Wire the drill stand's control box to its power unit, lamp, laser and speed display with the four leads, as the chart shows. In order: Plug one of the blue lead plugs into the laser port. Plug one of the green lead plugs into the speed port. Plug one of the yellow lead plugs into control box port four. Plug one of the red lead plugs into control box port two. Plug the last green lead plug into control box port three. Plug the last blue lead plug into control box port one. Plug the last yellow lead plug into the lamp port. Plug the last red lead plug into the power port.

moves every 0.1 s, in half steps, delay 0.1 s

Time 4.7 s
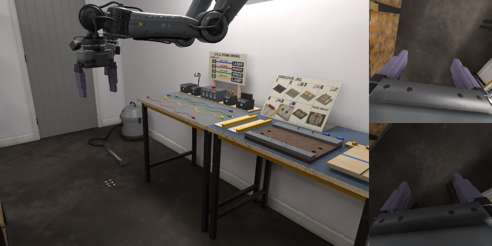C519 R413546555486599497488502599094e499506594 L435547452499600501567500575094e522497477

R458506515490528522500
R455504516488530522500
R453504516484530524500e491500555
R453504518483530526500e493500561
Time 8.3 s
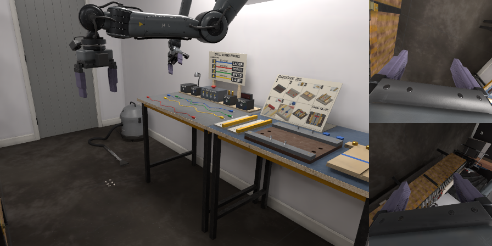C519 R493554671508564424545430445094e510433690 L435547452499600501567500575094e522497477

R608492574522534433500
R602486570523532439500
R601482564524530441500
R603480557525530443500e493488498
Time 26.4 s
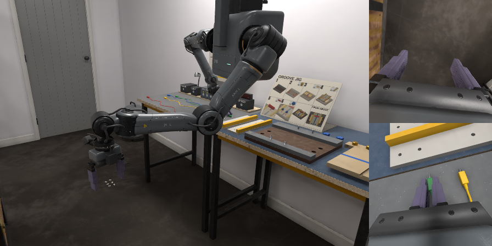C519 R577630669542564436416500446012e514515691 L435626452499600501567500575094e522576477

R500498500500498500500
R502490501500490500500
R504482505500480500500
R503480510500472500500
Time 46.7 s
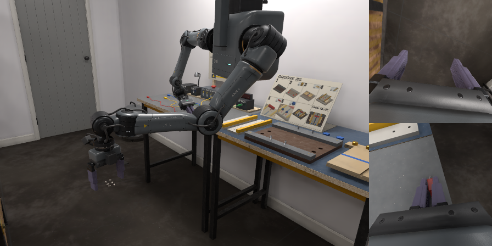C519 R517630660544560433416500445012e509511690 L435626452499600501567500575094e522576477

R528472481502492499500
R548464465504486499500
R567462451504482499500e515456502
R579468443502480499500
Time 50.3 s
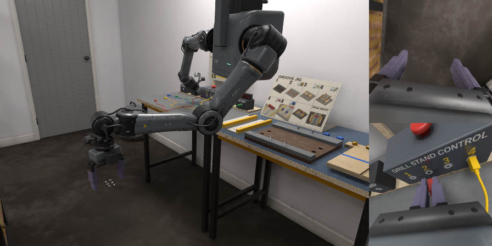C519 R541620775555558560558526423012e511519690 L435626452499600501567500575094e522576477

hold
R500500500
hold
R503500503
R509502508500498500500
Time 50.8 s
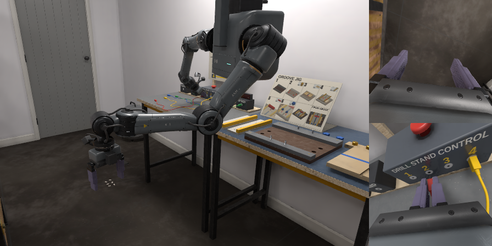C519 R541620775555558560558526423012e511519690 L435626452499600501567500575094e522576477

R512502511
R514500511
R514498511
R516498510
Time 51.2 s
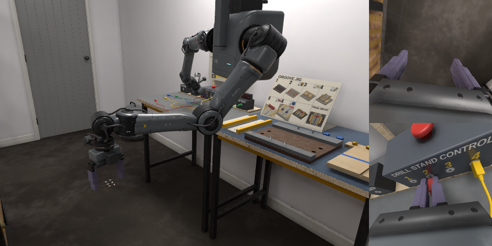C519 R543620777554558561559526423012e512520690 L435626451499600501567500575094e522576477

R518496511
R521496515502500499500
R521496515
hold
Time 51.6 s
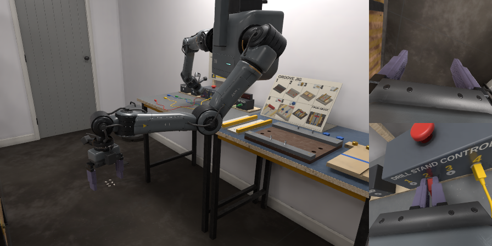C519 R545620778553559561558526423012e512519690 L435625451499600500567500575094e522576477

R511496507
R502500501
R498500499
hold
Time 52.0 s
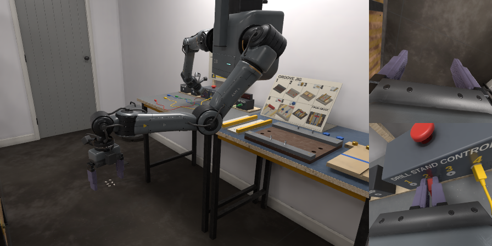C519 R545620778554558561558526423012e512520690 L435626452500600501567500575094e522576478

hold
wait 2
R499500498
R497500497
hold
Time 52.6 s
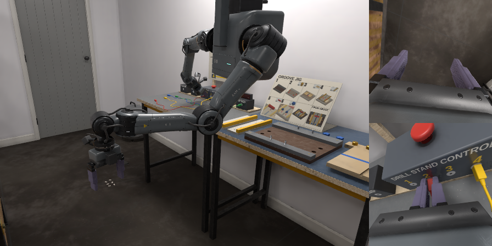C519 R545620778554558561559526423012e512520690 L435626452499600501567500575094e522576477

hold
hold
R497500497500500500516
hold
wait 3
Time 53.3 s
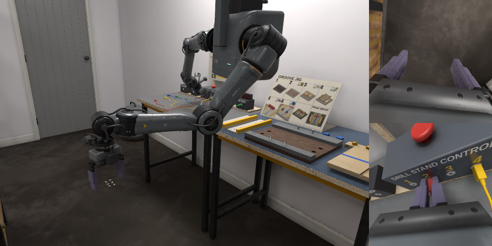C519 R545620778554558561559526423024e512520690 L435626452499600501567500575094e522576477

hold
R495494497 L494494495499500502500
R484480490500496500500 L483480484496500507500
R473468485499488498500 L466464470493500512500
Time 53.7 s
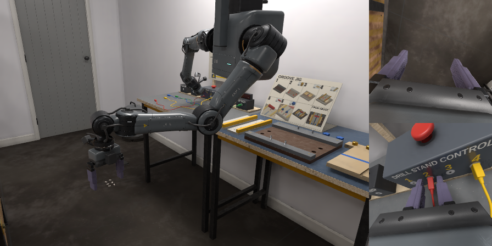C519 R543618776553558562560526424028e511517690 L434624450497600499567503575094e521575477

R465460488498474494500 L454448459490500516500
R460456491498466492500 L448436453489500518500
R457452496498464492500e496432495 L448428451487500520500
R454448501496462493500 L448424451488500522500
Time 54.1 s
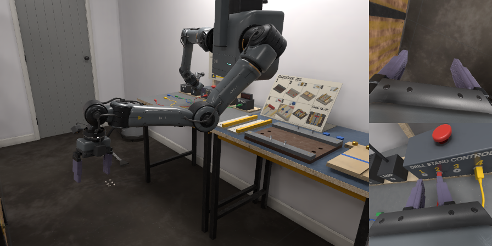C519 R534609774540557572577522440028e509503690 L423611440484598491565518574094e517570473

R453446504496462493500 L450422450486500523500
R450444507498464492500 L455426455487500520500
R446444508498464494500 L461434461491500517500
R445442512498462494500 L470446469492500515500
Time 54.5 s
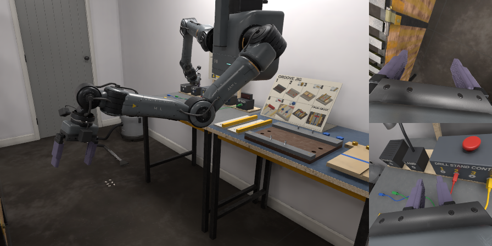C519 R523596775522556580592516464028e508488687 L413594430469593482561534571094e513564469

R446442514498462492500 L479458477493500511500
R446442516496462493500 L488474487496500507500
R445444519496462495500 L494488493
R445446519498462494500 L500498500
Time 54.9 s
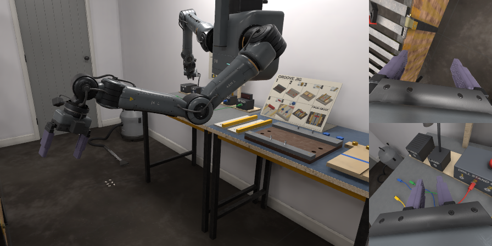C519 R511584779501558582599511492028e506478682 L409588427463591479559540570094e511562467

R449450517498462492500
R449454519498462492500
R452456521498462494500
R453462518496462495500
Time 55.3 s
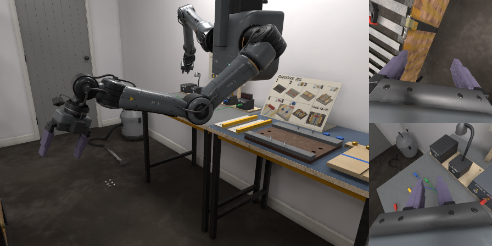C519 R499573783481559578598505520028e504474679 L410588427463591479559540570094e512563468

R457466517496462493500
R463474517498464492500
R467482516498466494500
R478490509497474497500
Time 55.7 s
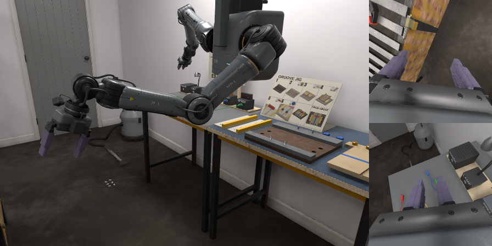C519 R491567787464562569589500546028e505476681 L410588427463591479559540570094e512563468

R490496503
R498500501500498500500
hold
hold
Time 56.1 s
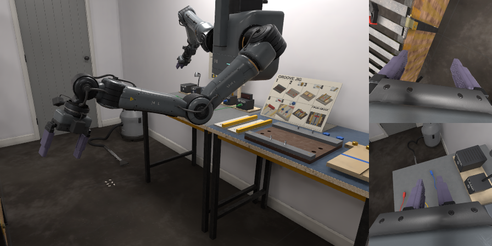C519 R490567787461563567586500551028e505477681 L410588427463591479559540570094e512563468

hold
hold
R501500502
hold
R502500499
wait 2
B499500500
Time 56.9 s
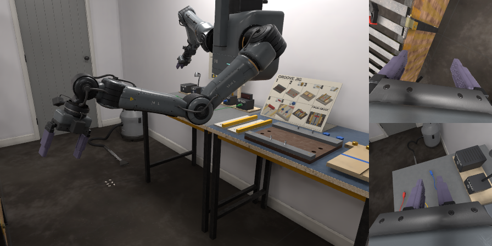C519 R490567787461563567586500551028e505477682 L410588427463591479559540570094e512563467

B493498504
B481494510
B468489517
B457486523
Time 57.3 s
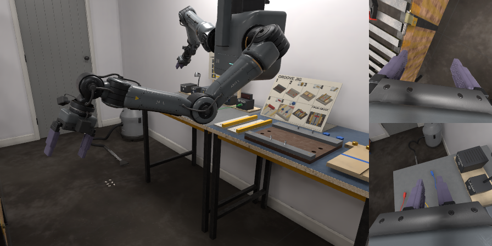C519 R489567789459563566585500553028e508477684 L419588427464591478557540572094e521562471

B449483528
B445481531
B443483531
B445486529
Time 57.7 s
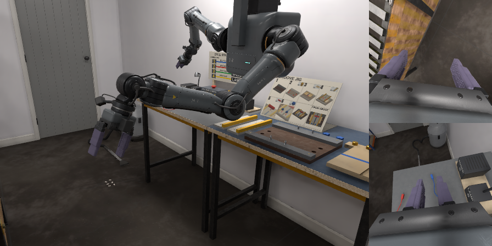C519 R488566797453563562580500560028e516477694 L452588430466591475550540577094e548563482

B450489526
B459492522
B471495516
B484498509
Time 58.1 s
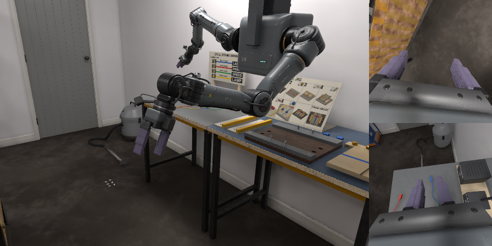C519 R490567801449563559575500566028e524477700 L478588432468591473545540580094e570563491

hold
hold
hold
hold
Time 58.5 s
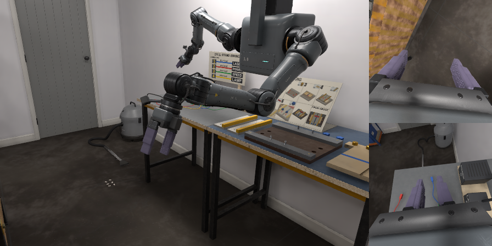C519 R489567800449563558575500566028e524477700 L479588431468591473544540580094e571563491

hold
hold
hold
R500502500 L500502500
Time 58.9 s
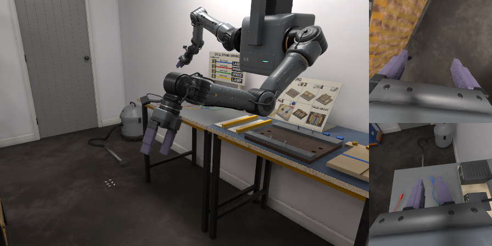C519 R489567801449563558575500566028e524477700 L479588432468591473545540580094e571563491

R500508500e500508500 L500510500e500508500
R500520500e500520500 L500520500e500520500
R500530500e500530500 L500530500e500532500
R500538500e500538500 L500536500e500538500
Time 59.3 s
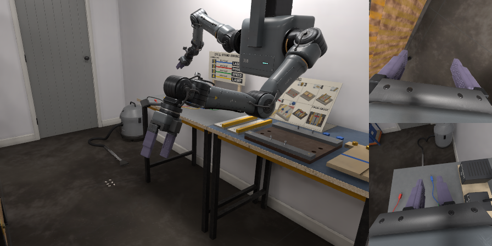C519 R489571801449563558575500566028e524481700 L479592432468591473545540580094e572567491

R500546500e501544502 L500546500e501542502
R500552500e501546504 L500552500e501544502
R500546500e501544502 L500546500e501542502
R500538500e499540498 L500538500e500540500
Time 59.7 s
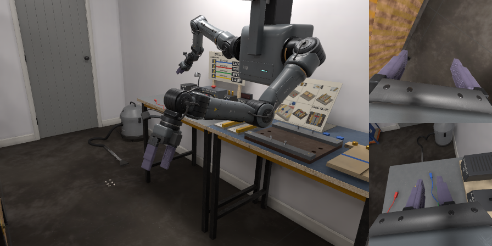C519 R489582801449563558575500566028e524491701 L479603432468591473545540580094e572576491

R500538500e499540498 L500538500e500540500
R500540500e500540500 L500540500e502542499
R500542500e500542500 L500542500e500542500
R500542500e500542500 L500544500e500542500
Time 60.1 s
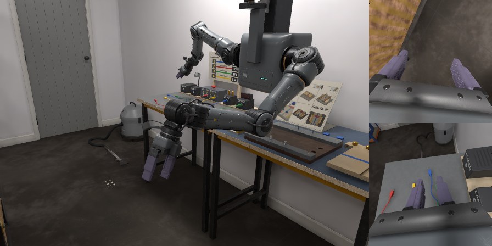C519 R489590801449563558575500566028e524500700 L479612432468591473545540580094e572585491

R500540500e500540500 L500540500e500540500
R500540500e500540500 L500538500e500540500
R500540500e500542500 L500540500e500542500
R500540500e500542500 L500542500e500542500
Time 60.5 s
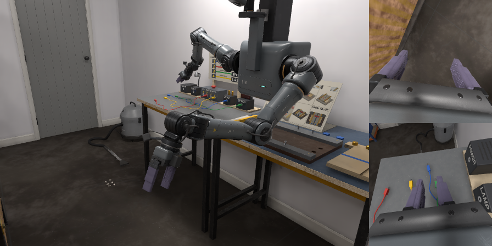C519 R489600801449563558575500566028e524510700 L479621432468591473545540580094e572594491

R500540500e500540500 L500540500e500540500
R500542500e500540500 L500540500e500540500
R500542500e500542500 L500540500e500540500
R500540500e500540500 L500540500e500540500
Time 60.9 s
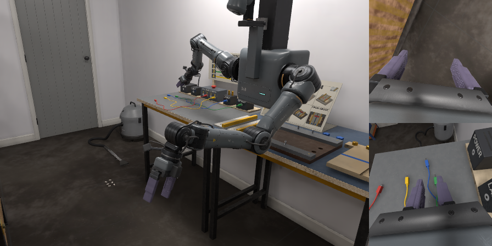C519 R489609801449563558575500566028e524519701 L479630432468591473545540580094e572603491

R500536500e500538500 L500538500e500540500
R500538500e500538500 L500538500e500540500
R500534500e499538498 L500534500e500538500
R500526500e499532496 L500526500e499536498
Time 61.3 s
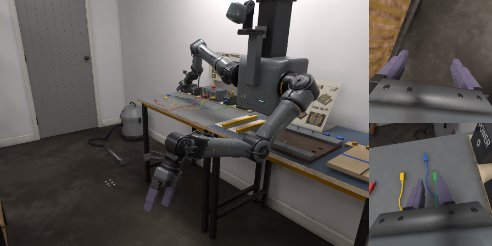C519 R489617801449563558575500566028e524527700 L479638432468591473545540580094e572612491

R500516500e499520498 L500516500e499522498
hold
hold
hold
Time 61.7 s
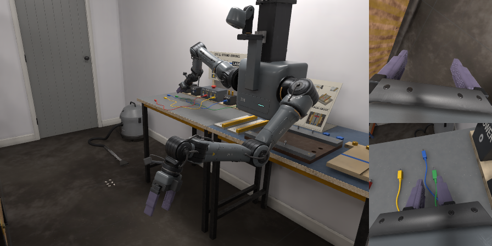C519 R489619801449563558575500566028e524530700 L479640432468591473544540580094e572615491

hold
hold
R495508512
R488516524500502500500 L500500500
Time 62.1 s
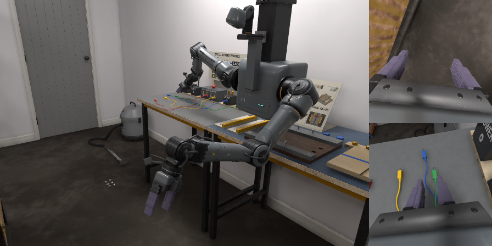C519 R488620802449563558575500566028e524531701 L479640432468591473545540580094e572615491

R484524532500504500500
R483530534
R486534529500502500500
R488532522
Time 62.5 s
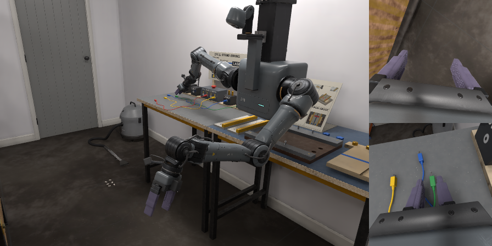C519 R485626809450563559576500565028e526540705 L479640432468591473545540580094e572615491

R489526514
R494520508
R497510505
hold
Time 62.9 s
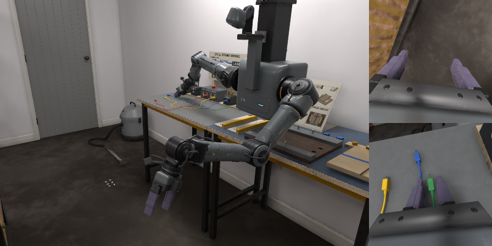C519 R483630811450563559576500564028e526545707 L479640432468591473545540580094e572615491

hold
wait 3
R499500498
R498500499
hold
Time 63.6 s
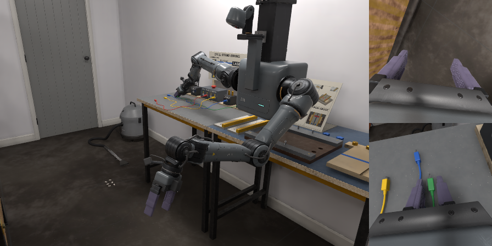C519 R483630811450563559576500565028e526545707 L479640432468591473545540580094e572615491

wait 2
R502500499500500500472
hold
R500500500
hold
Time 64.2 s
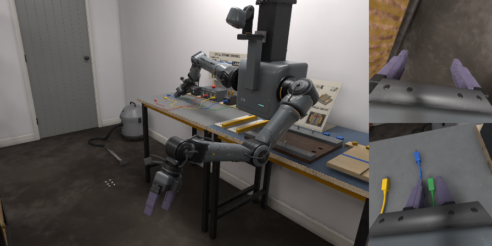C519 R483630811450563559576500564028e526545707 L479640432468591473545540580094e572615491

hold
hold
hold
hold
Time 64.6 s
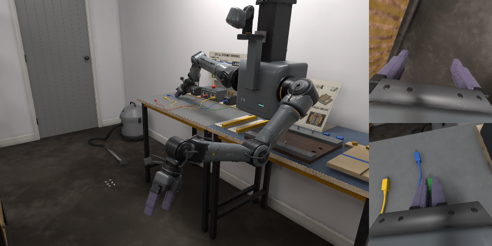C519 R483630811450563559576500565012e526545707 L479640432468591473545540580094e572615491

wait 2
R500480494
R502460487
R510450476500506500500
R520454469499514502500
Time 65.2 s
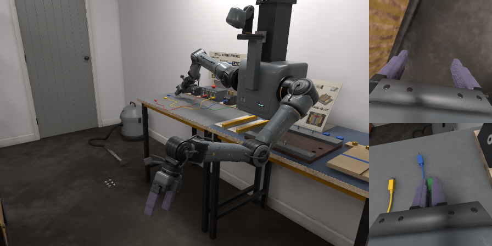C519 R484623808451563560578500563012e525537704 L479640432468591473545540580094e572615491

R526462467499524504500
R530472466500532506500
R533476463502536506500
R539480461502538506500
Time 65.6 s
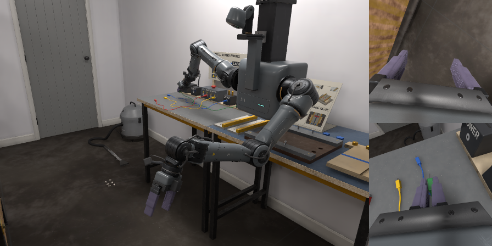C519 R491616800462561570589504545012e524522695 L479640432468591473545540580094e572615491

R542482458500538506500e492456459
R546484457500538506500
R548486457499538504500
R549488456500538506500
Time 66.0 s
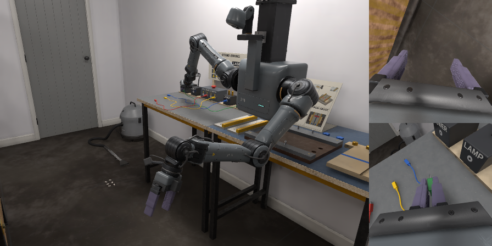C519 R501612790481559578598508518012e523513687 L479640432468591473545540580094e572615491

R552492457502538506500
R554496457502538506500
R556498456500538506500
R556498458500538506500e494488481
